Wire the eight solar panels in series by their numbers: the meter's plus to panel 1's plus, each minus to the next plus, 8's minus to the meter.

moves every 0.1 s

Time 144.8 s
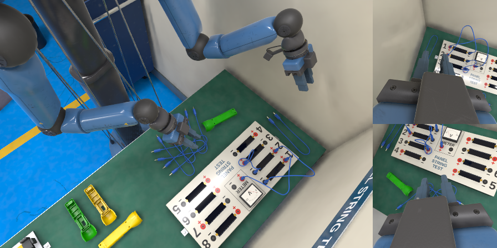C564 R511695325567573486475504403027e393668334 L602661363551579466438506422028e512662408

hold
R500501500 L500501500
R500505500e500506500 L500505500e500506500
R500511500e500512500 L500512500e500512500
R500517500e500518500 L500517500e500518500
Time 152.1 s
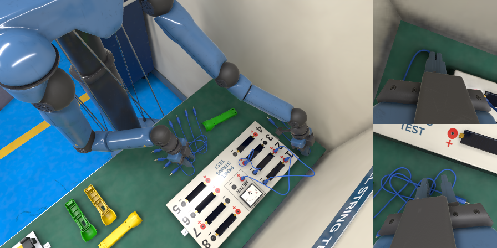C564 R506743322547587484469500405027e401713335 L635748334545582465439500421002e540681390

L499467502
L498459505
L496455511
L494454517
L492455521
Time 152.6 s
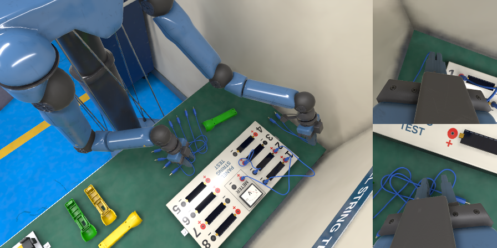C564 R506743322547587484469500405027e401713335 L633725339546582465439500421002e535687394

L491455524
L489455525499500499500
L486457525498500498500
L482458524496500497500
L479459525495500496500
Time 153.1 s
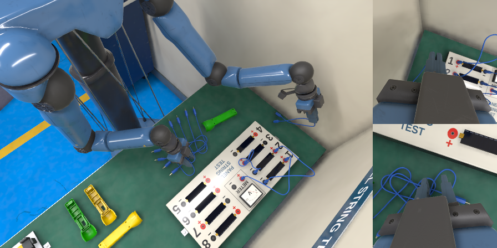C564 R506743322547587484469500405027e401713335 L625701353549578462439499421002e531693400

L477460525495500495500
L477460525495500495500
L477460524494500495500
L477460524494500495500
L479463522495500495500
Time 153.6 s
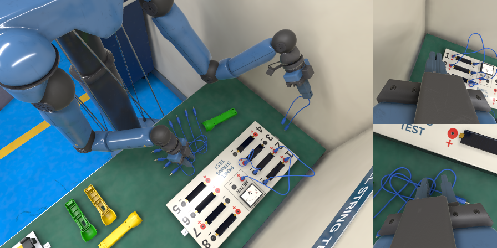C564 R506743322547587484469500405027e401713335 L612679366557569454439497421002e527698407

R499500500 L481467518495501495500
R498500500 L485472511496501495500
R498500499 L489477504498501496500
R497499498500501500500 L492481499499502496500
R497499498 L492483496499502495500
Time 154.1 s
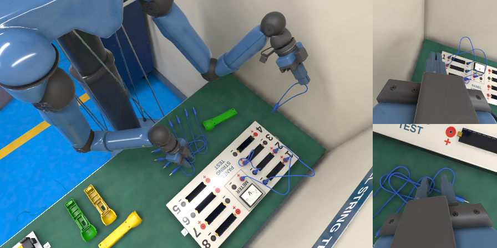C564 R505743321547587484468500405027e400713335 L605666370561561449437499422002e528698410

R496499498499501501500 L490479495498503494500
R494499498499501501500 L487473494498504493500
R492499497499502501500 L482467491498505491500
R491499496 L477461487498507489500
R490498496500502501500 L472457482498509487500
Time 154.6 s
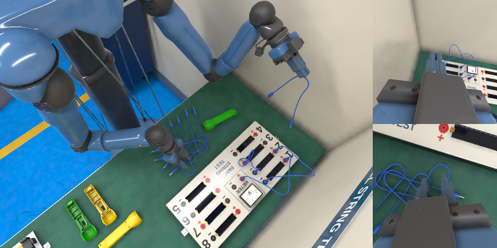C564 R501743320545587481465498406027e398713335 L595648365565548441430508429002e530696407

R489498495499503501500 L469454478498511486500
R488498494499504501500 L465454472498514486500
R487498494499504502500 L462457467498517486500
R486498494499503502500 L460462461499518487500
R486498493499503502500 L458468457499518488500
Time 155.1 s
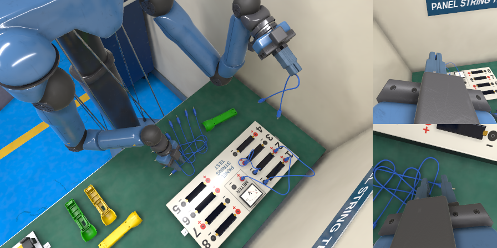C564 R494741317541588477460495409027e393712335 L574626347555530422417526451002e536688397

R486498493499504502500 L455476454499518489500
R486498493499504502500 L454484452500518491500
R486498494499504501500 L454494451500517493500
R486498494499504501500 L455503451500515496500
R486498494498504502500 L456513452500513498500
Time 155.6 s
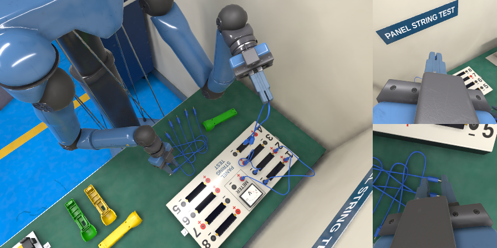C564 R486740313537589472453492412027e388710336 L549621320532524408410537478002e527687380

R486497494498504502500 L458521454501510499500
R486498494499504502500 L462529457503508500500
R487498494499503502500 L466533460505507501500
R489498495499503502500 L472536465506505501500
R490498496499503501500 L477536469507503501500
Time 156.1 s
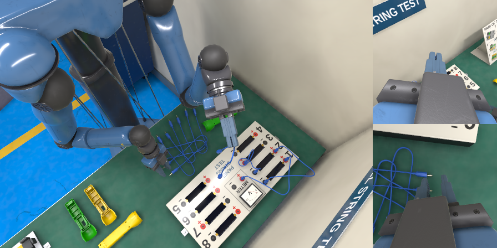C564 R479739310532589468447488416027e385709337 L530639298520532407408538493002e507695375

R491499496499503501500 L481534475507503500500
R492499497499503501500 L484530479506502500500
R494498498 L488524484505501500500
R496499498500501501500 L491519488504501500500
R496500498500501501500 L492515491503502500500
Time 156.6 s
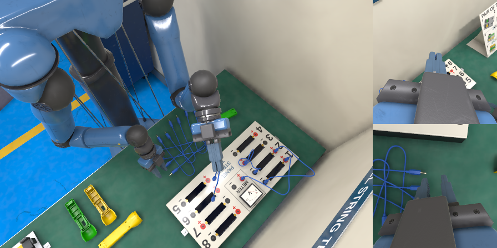C564 R476739308529590466445487418027e382708338 L523653288517541410408538500002e498699376

R497499499 L494513493503501500500
R498499499499501500500 L495509495
R498500499 L496507496502501499500
R499500500 L498504498
L500501500500500500500
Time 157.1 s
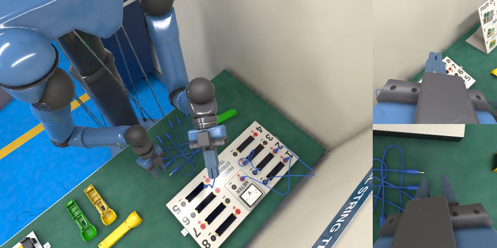C564 R475739308528589465444486419027e381708338 L520657286516544412408539502002e496700377

hold
hold
hold
hold
hold
